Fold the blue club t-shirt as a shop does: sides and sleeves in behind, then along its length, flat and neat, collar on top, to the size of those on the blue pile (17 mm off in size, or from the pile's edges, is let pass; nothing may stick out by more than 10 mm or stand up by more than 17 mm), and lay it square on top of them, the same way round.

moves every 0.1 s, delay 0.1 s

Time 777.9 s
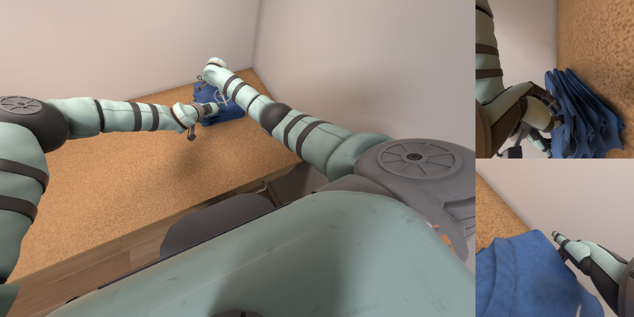C565 R472631407499599516465484592000t554580567i520568588m504571594e530584323 L475625368484570569407512466005t513468603i517451604m503450604e418551290

R502498494 L500498498t500500501i500501500
R502498494 Lt500503502i500500501m500500501
R502498494 Lt500504502i500499501
R502498494
R502498494 Lt500503501m500501501
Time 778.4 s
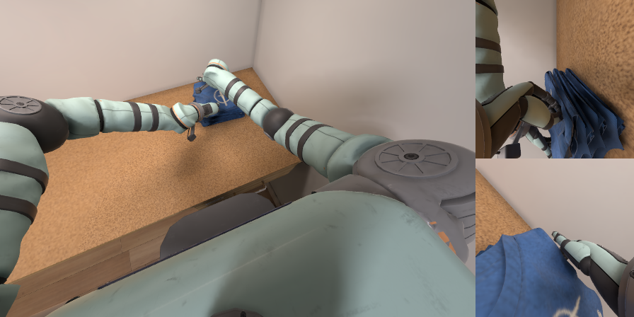C565 R473631404499599516465484592000t554580567i520568588m504571594e532587321 L475624368484570569407512466000t513465603i517453604m503452604e418551290

R502498495
R502498495 Lt500502501i501499501
R501498494e504502501
R501498494
R502499495 Lm500501500
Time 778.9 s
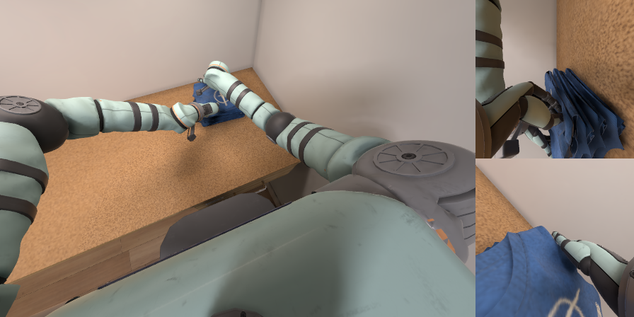C565 R473630402499599517465484592000t554580567i520568588m504571594e535590320 L475624368484570569407512466003t513468604i518453605m503453605e418551290

Lt500501500
hold
Rm500500499
hold
R499498498
R497498498500498500500
R495498497500497499500
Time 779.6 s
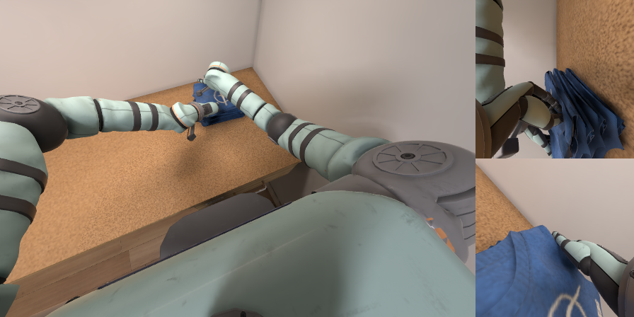C565 R474631401499599516465484592000t554580567i520568588m504571593e535590320 L475624368484570569407512466003t513469604i518453605m503454605e418550290

R495498497500496499500
R496498497500496500500
R496497497500496499500
R496497497500497499500
R495498497500497500500
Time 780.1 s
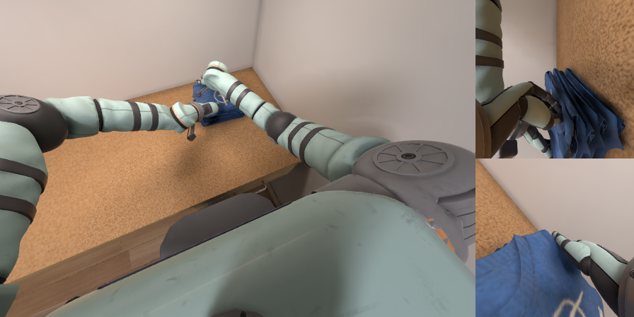C565 R471630400500599516458485590000t554580567i520568588m504571593e535590320 L475624368484570569407512466003t513469604i518453605m503454605e418550290

R495498497500496500500
R495497497500496499500
R496498497499497499500
R496498497499497500500
R496498497500497500500
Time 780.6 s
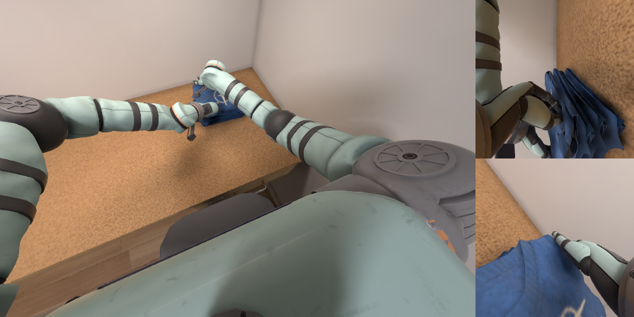C565 R468630399500599516452486587000t554580567i520568588m504571593e534588321 L475624368484570569407512466003t513469604i518453605m503454605e418550290

R496498497500497500500
R495498497500497500500
R495498497500496500500
R496498497499496500500
R496498497499497500500
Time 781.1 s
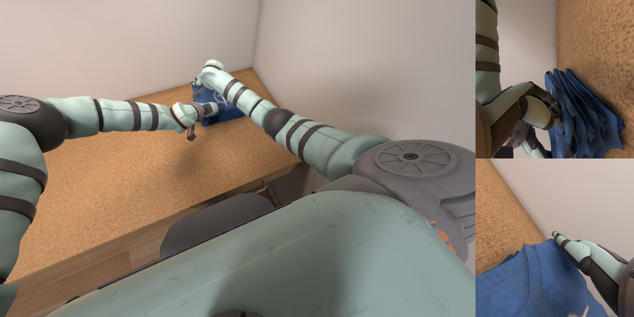C565 R466630398499599515447487584000t554580567i520568588m504571593e533588321 L475624368484570569407512466003t513469604i518453605m503454605e418550290

R496498497500497500500
R496498497500497499500
R496498499500498500500
R497498501500499501500
R497497502499500502500
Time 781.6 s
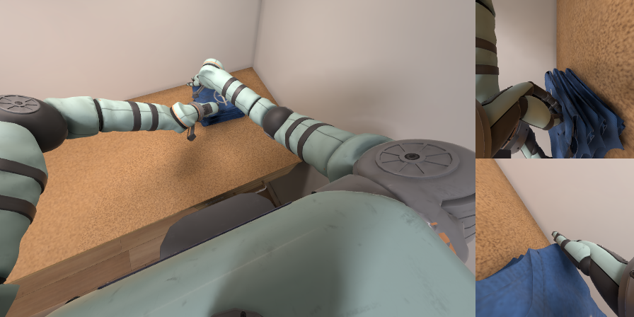C565 R463630398498599514442488581000t554580567i520568588m504571593e531586322 L475624368484570569407512466003t513469604i518453605m503454605e418550290

R497497503499500502500
R498498503
R498497503500500501500
R497496503500500502500
R498498503499500502500
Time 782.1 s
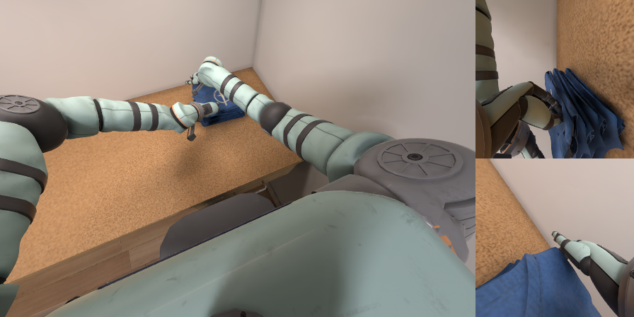C565 R462630400496599513443487581000t554580567i520568588m504571593e529583323 L475624368484570569407512466003t513469604i518453605m503454605e418550290

R498498503499500502500
R497497503500500502500
R497497503500500502500
hold
hold
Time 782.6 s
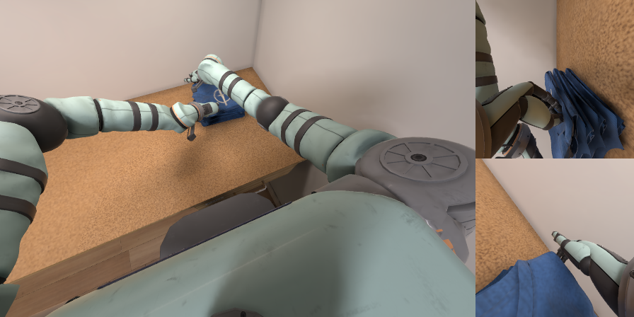C565 R460629403492599512443486581000t554580567i520568588m504571593e526579324 L475624368484570569407512466003t513469604i518453605m503454605e418550290

hold
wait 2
R501497498499501500500
R500495498
R500492498499503499500
R500489498498505499500
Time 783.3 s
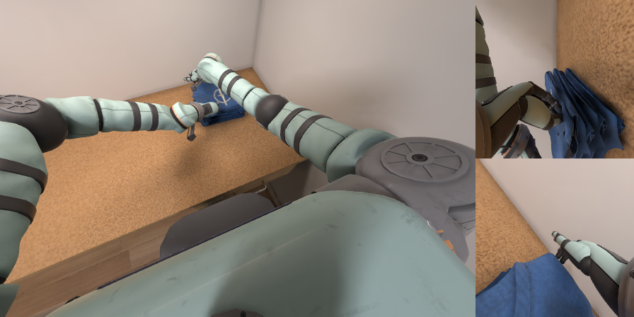C565 R460629403492599511444487582000t554580567i520568588m504571593e525579325 L475624368484570569407512466003t513469604i518453605m503454605e418550290

R500487498497506499500
R501485498496508499500
R503483498496509499500
R504483499495509499500
R505483500495510498500
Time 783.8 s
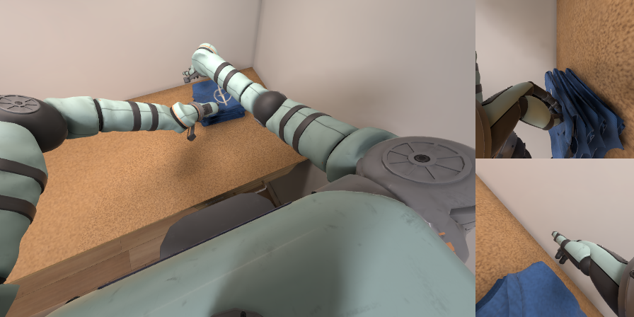C565 R460622402495600505455493589000t554580567i520568588m504571593e524576325 L475624368484570569407512466003t513469604i518453605m503454605e418550290

R507483499495510498500
R508485499496510498500
R509486500496510499500
R511487501495510499500
R513487501495510498500
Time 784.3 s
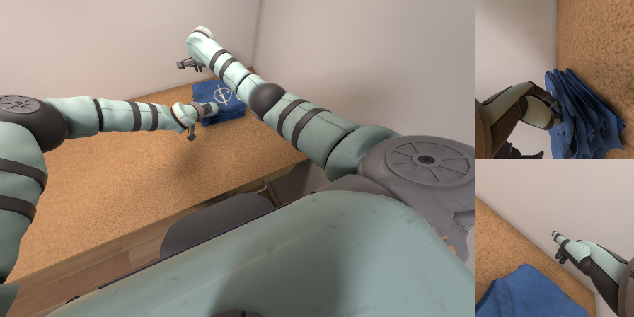C565 R464615403497600497473502596000t554580567i520568588m504571593e522572327 L475624368484570569407512466003t513469604i518453605m503454605e418550290

R514488501495509498500
R515489502495509498500
R516489502495510499500
R518490501495510499500
R518491502496509498500
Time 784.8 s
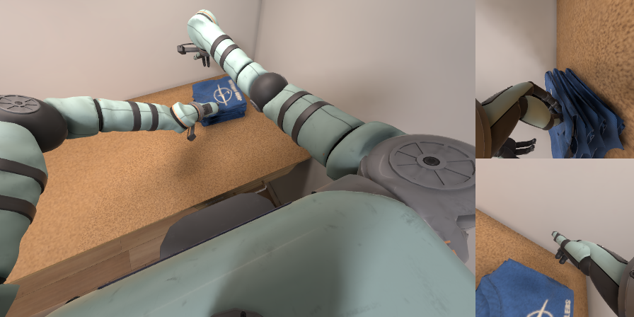C565 R472609405498599487492513599000t554580567i520568588m504571593e521566329 L475624368484570569407512466003t513469604i518453605m503454605e418550290

R518493502496508498500
R515494501497507499500
R512495500498505499500
R509497499498503499500
R506497499499502500500
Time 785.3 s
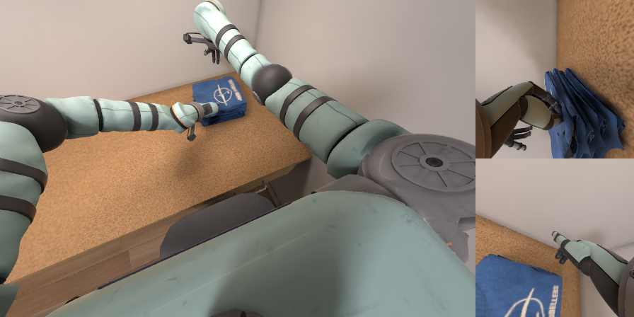C565 R480606407498598480506520598000t554580567i520568588m504571593e522563331 L475624368484570569407512466003t513469604i518453605m503454605e418550290

hold
hold
hold
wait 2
R501499496
hold
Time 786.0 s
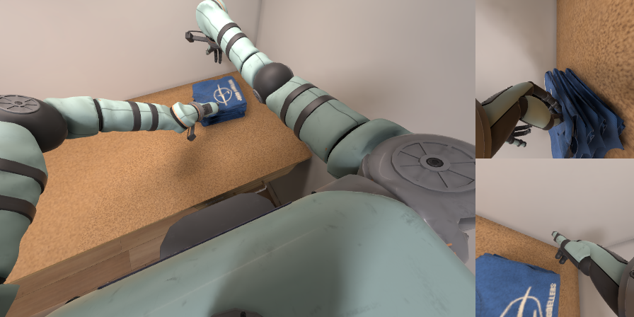C565 R481606407498598480508521598000t554580567i520568588m504571593e523562331 L475624368484570569407512466003t513469604i518453605m503454605e418550290

hold
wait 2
R501498498
R501499499501499499500
R502501500503498499500
R504502500504496500500
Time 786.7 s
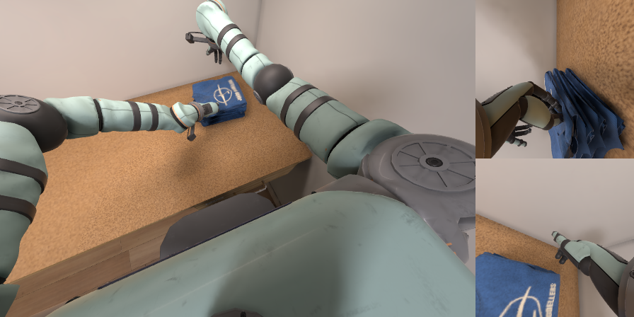C565 R481607407499598481507519598000t554580567i520568588m504571593e523563331 L475624368484570569407512466003t513469604i518453605m503454605e418550290

R505504501505495500500
R505506502506494499500
R505508502506494499500
R505510502506494499500
R504511501507493499500
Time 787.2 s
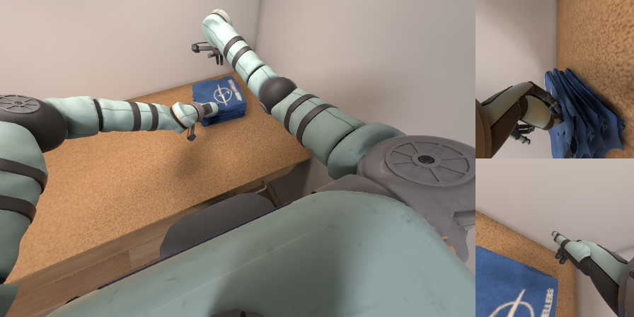C565 R484611409502600491497509600000t554580567i520568588m504571593e528570330 L475624368484570569407512466003t513469604i518453605m503454605e418550290

R504511501507493499500
R504512501506494500500
R504514501506494500500
R503515500507493499500
R503515500507493499500
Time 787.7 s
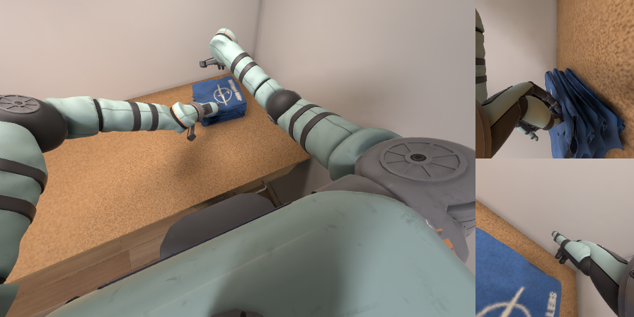C565 R486619411504600504484497599000t554580567i520568588m504571593e533578328 L475624368484570569407512466003t513469604i518453605m503454605e418550290

R503516500506494499500e510506497
R503516499506494499500
R503514499505495500500
R502512498504496500500
R501507498503497500500
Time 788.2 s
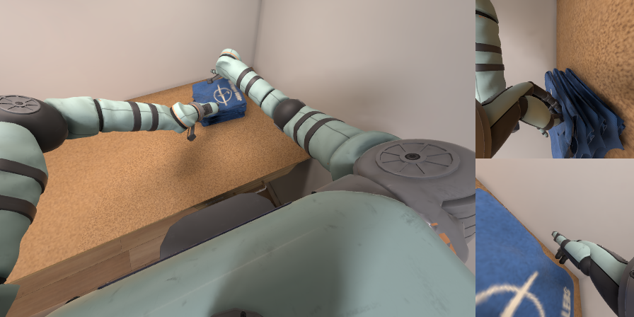C565 R487628412504599515473487595000t554580567i520568588m504571593e539583326 L475624368484570569407512466003t513469604i518453605m503454605e418551290

R501503499
R500501499501499500500
hold
R500498498
hold
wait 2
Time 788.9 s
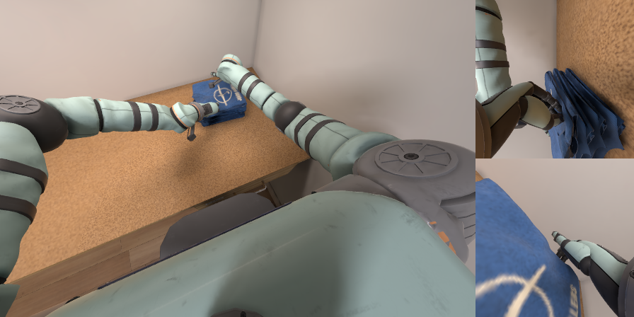C565 R487631412504598518471484594000t554580567i520568588m504571593e540585325 L475624368484570569407512466003t513469604i518453605m503454605e418551290

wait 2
R501498496
R502498495
R502497495
R501498494
R501498494
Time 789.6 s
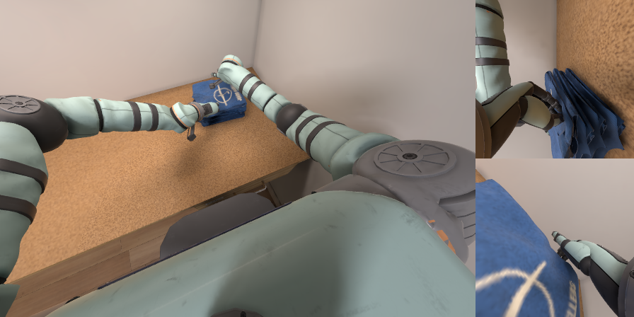C565 R488630411504598518471484594000t554580567i520568588m504571593e541586325 L475624368484570569407512466003t513469604i518453605m503454605e418551290

R502498494
R501498495
R501499495
R502498494
R502498494
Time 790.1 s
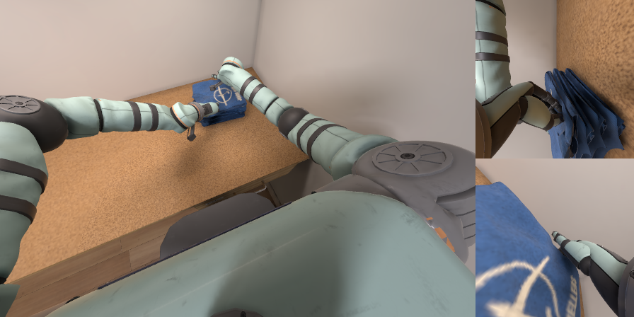C565 R489631408504598518471484594000t554580567i520568588m504571593e543589323 L475624368484570569407512466003t513469604i518453605m503454605e418551290

R501498495
R502498495
R502498495
R501498495
R498498496
